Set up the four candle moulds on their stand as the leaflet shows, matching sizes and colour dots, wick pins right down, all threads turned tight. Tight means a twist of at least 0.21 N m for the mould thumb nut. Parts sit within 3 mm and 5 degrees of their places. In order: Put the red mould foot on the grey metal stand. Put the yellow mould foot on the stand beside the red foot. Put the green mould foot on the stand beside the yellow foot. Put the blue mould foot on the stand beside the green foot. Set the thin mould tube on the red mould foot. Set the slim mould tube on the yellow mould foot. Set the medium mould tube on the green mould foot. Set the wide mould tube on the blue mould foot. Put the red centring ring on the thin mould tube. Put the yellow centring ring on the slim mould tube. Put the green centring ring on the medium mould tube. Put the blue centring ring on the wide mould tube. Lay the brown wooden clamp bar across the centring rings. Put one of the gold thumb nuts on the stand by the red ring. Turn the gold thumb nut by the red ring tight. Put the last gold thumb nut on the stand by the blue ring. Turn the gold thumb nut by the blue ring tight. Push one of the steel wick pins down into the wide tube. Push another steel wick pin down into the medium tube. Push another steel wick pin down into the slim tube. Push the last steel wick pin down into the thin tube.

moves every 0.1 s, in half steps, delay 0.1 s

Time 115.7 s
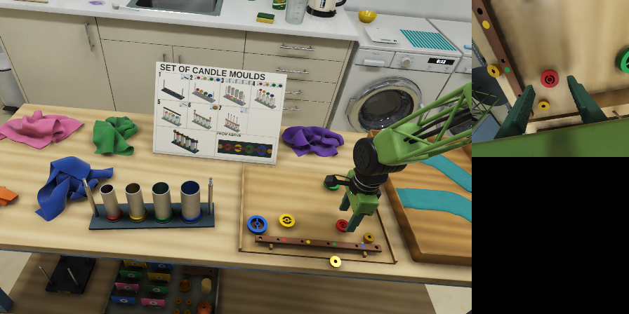C543 R592680383500600500500500600060e609525316

hold
hold
R500506500
R500514500
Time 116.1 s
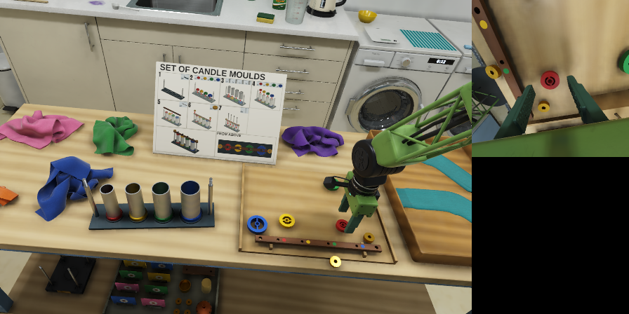C543 R592681383500600500500500600060e609525316

R500526500
R500532500
R500528500
R500516500
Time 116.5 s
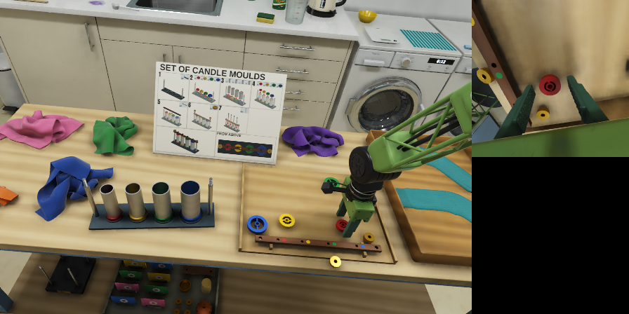C543 R592687383500600500500500600060e608528319

R500506500
R500504500
hold
hold
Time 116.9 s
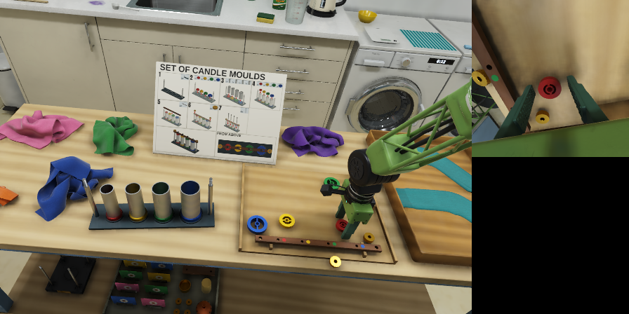C543 R592688383500600500500500600060e608529321

R500500500500500500466
hold
hold
hold
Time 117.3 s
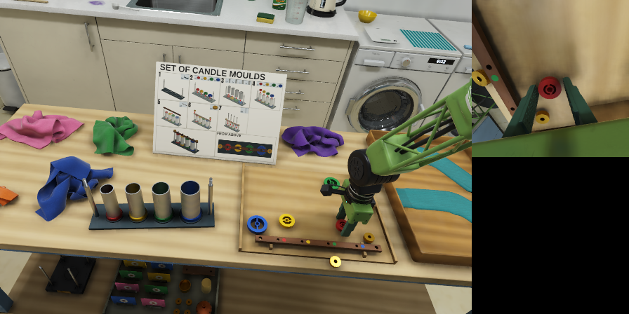C543 R592688383500600500500500600039e608529321

hold
hold
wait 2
R500486500
R498470499
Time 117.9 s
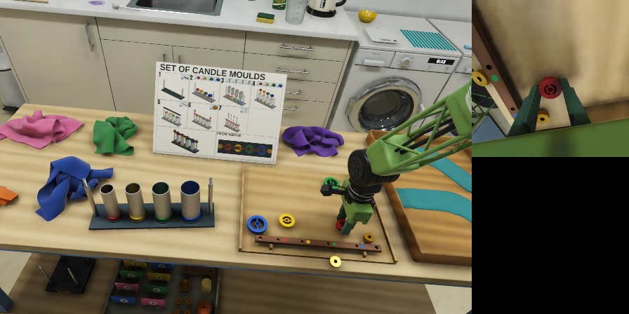C543 R592688383500600500500500600037e608529321

R497446498
R492426501
R483412500
R470408500
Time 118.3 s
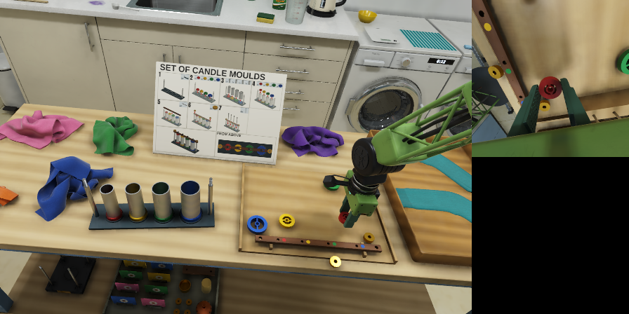C543 R591677383500600500500500600037e609523314

R454412501500498500500
R440422500
R424436501
R414450501500498500500
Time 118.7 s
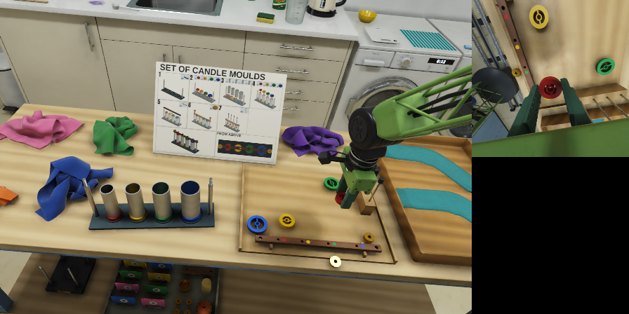C543 R581658383500600500499500600037e606515302

R406466499
R400478500499498502500
R399486502499498502500
R400492500500498500500
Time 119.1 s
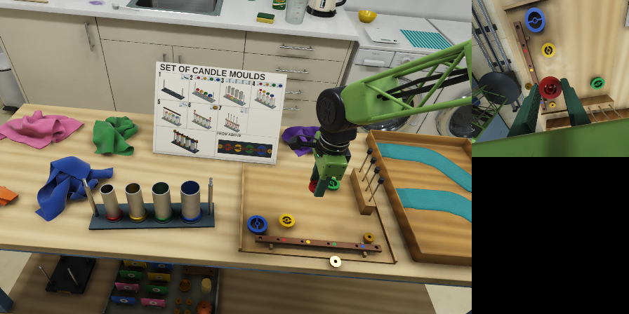C543 R560649383500600500498500600037e597515299

R398494499500498500500
R397496500500498500500
R400496500502496501500
R400494500
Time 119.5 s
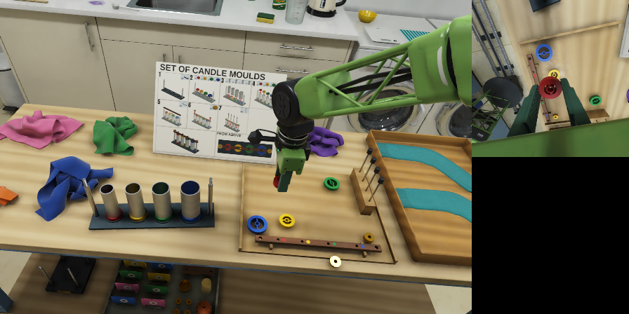C543 R538647383501600500497501600037e584520300

R400492500499498502500
R397494500499498502500
R397496500
R398494499502498501500
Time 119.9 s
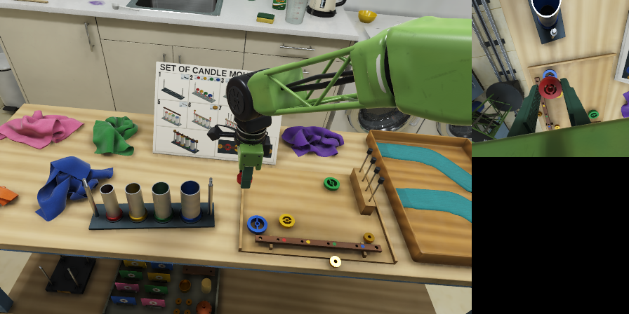C543 R515646383500600499494501600037e572526301

R400494500
R400494500500498500500
R397494500500496500500
R397496500
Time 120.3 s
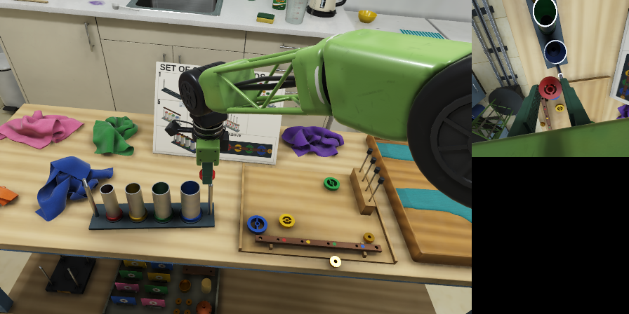C543 R492644383500600500493500600037e559534302

R400494500
R398496499500498503500
R397496500
R397494500500498500500
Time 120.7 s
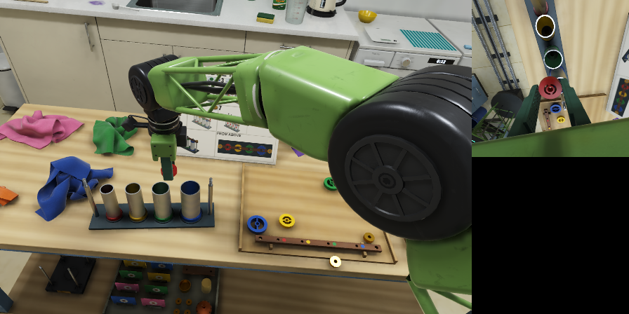C543 R469643383500600500491500600037e545545303

R399496502500496500500
R400498500
R403512500
R410534500502498501500
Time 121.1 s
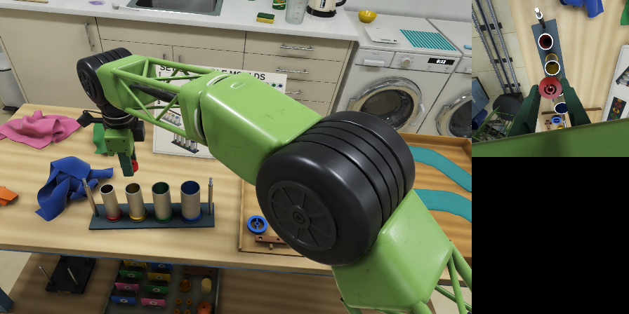C543 R447642383501600500489500599037e530562306

R436558502
R464568501
R486556502
R497536500
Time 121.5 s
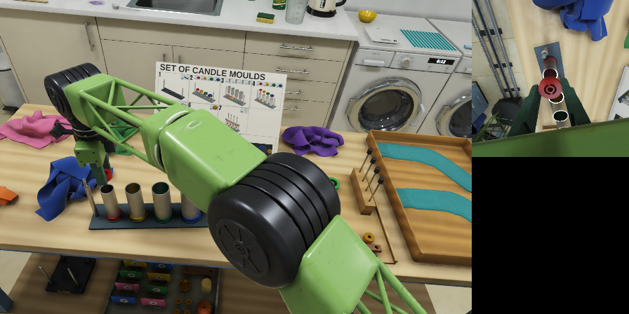C543 R432652383500600500488500599037e519579308

R502514501
hold
R500502500
hold
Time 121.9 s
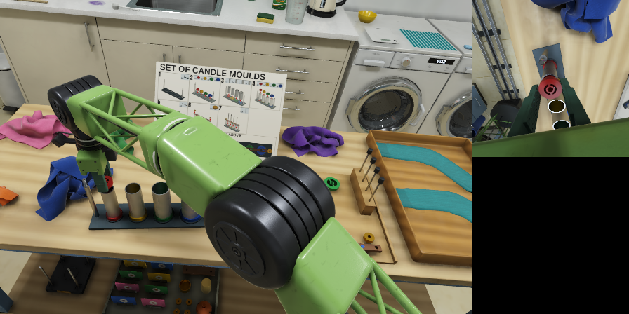C543 R432657384500600500488500599037e519580309

hold
R500504500
R501508498
R501510498
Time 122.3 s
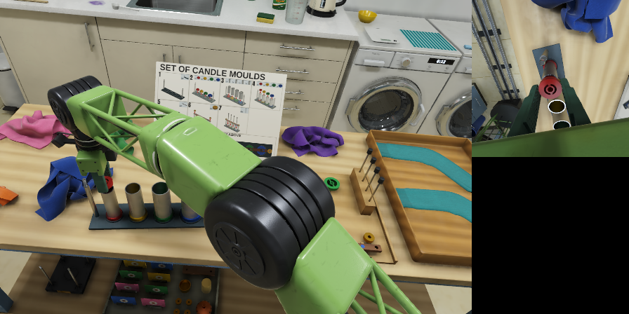C543 R432658383500600500488500599037e519580309

R500508500
R500510500
R500512500
R500510500
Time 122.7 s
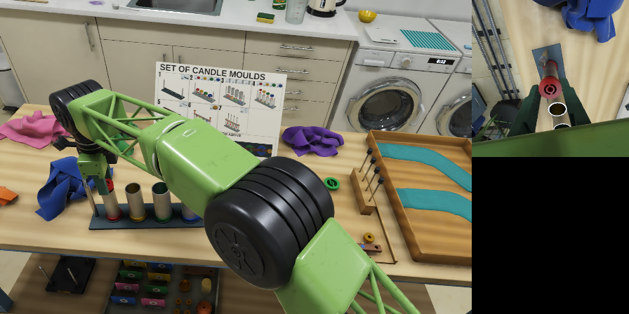C543 R432660383500600500488500599037e519580309

R500508500
R500504500
R500502500
hold
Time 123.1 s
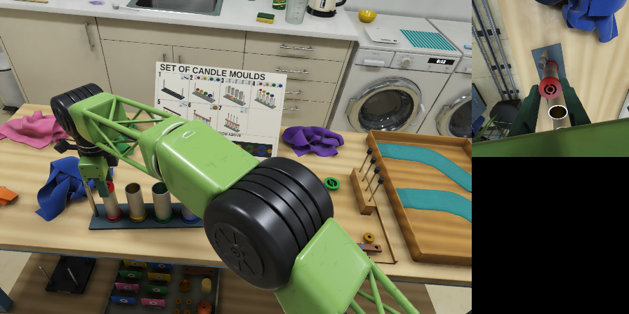C543 R432662383500600500488500599037e518581309

hold
R500502500500500500513
hold
hold
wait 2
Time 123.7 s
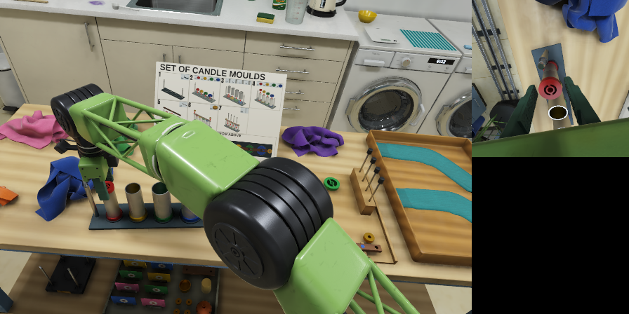C543 R432662383500600500488500599050e518581309

hold
R500486500
R502470501500500500516
R513448500
R529436502
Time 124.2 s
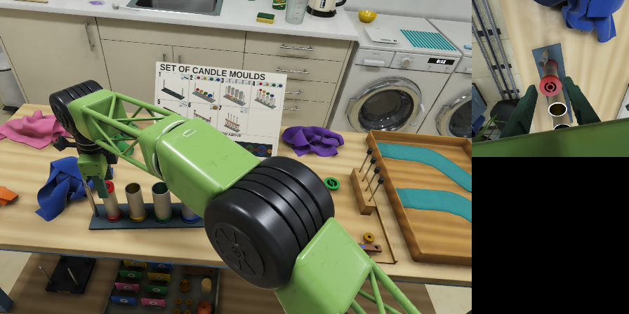C543 R432659383500600500488500599050e519580309

R560442500500502500500
R586466502498504499500
R600482500
R602494501500504500500
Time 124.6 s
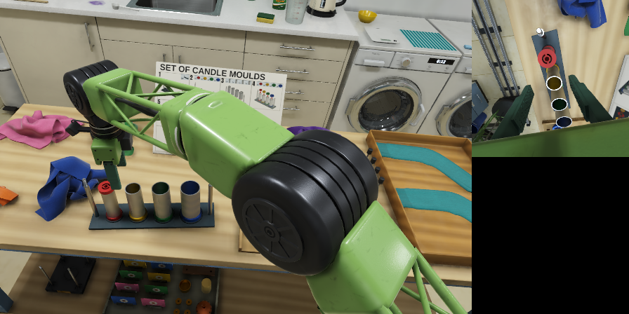C543 R444647383500600500490500599066e528565307

R604496501500504500500
R604494501500504500500
R603496502498504499500
R603496502498504499500
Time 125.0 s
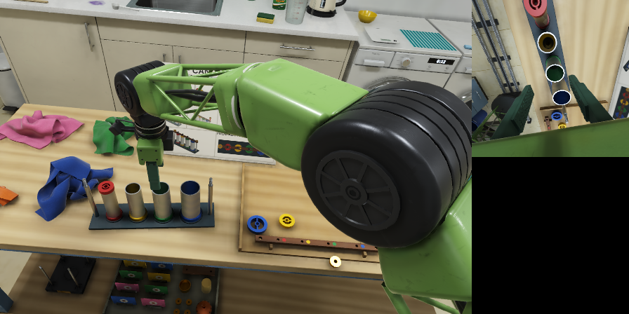C543 R468647384499600500493500600066e544547304

R603496502500504500500
R603494500500504500500
R603494500498504499500
R603498502500504497500
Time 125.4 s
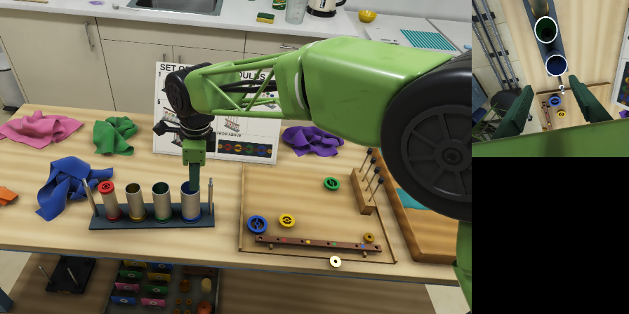C543 R491646384499600500496500600066e558535302

R603496502501504498500
R602496501500504500500
R604500501498504499500
R603504502498504499500
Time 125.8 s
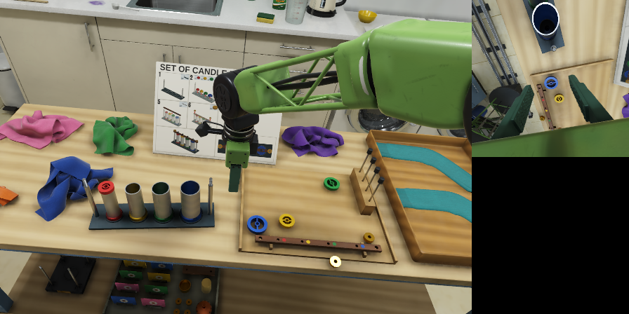C543 R514645384499600500499500600066e572526301

R599516502
R597528500501504498500
R589548502
R576564502498502499500
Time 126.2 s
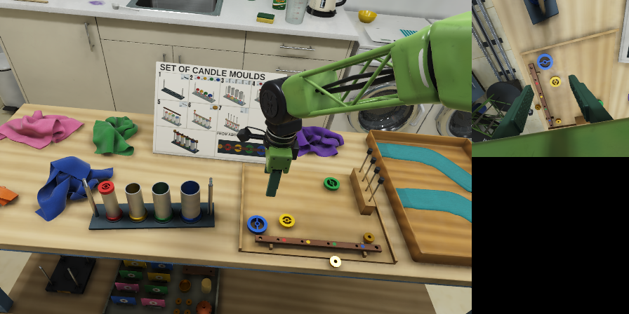C543 R536649384500600500502500600066e584521301

R557582500498502499500
R542590501500502500500
R524590501
R514582501
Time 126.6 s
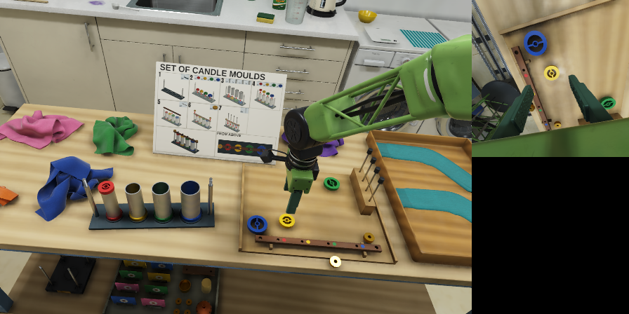C543 R550666384500600499503501600066e587525308

R506562499
R503536500
R501516498
hold
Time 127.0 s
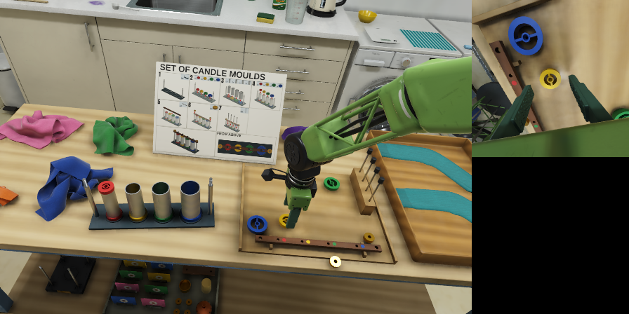C543 R552680384500600499503501600066e585531315

hold
hold
R499506502
R497514500
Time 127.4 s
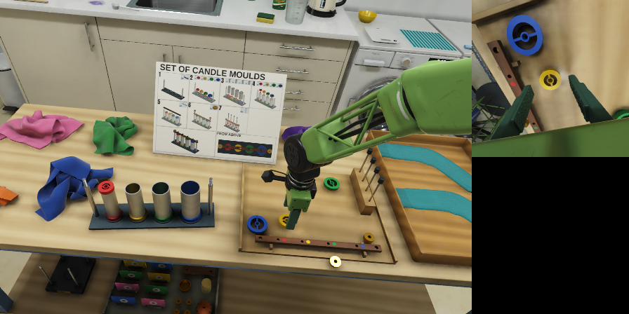C543 R552681384500600500503500600066e585531315

R498526499
R500532500
R500528500
R500518500
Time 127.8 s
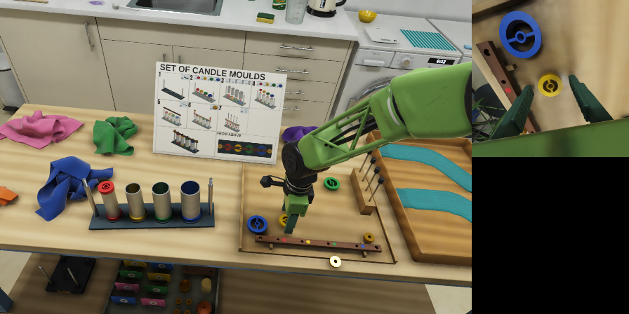C543 R552686384500600500503500600066e584534317

R500506500
hold
R500500500
hold
R500500500500500500466
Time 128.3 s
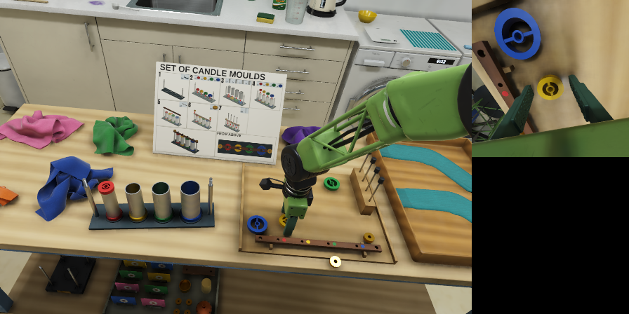C543 R552688384500600500503500600066e583535318

hold
hold
hold
hold
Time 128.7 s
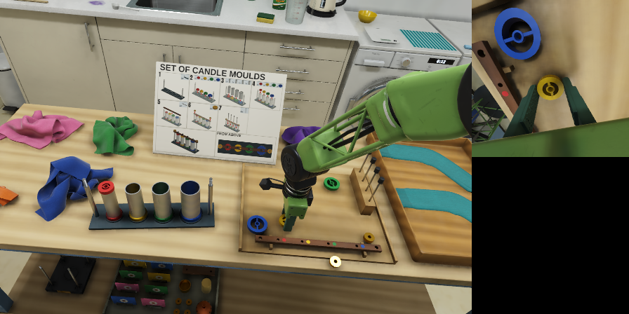C543 R552688384500600500503500600044e583535318

hold
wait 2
R500488500
R500470500
R500444500
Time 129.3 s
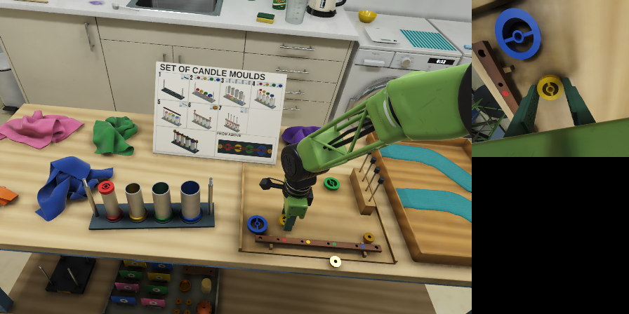C543 R552687384500600500503500600043e584535318

R497424500
R488408499
R478402499
R464406501
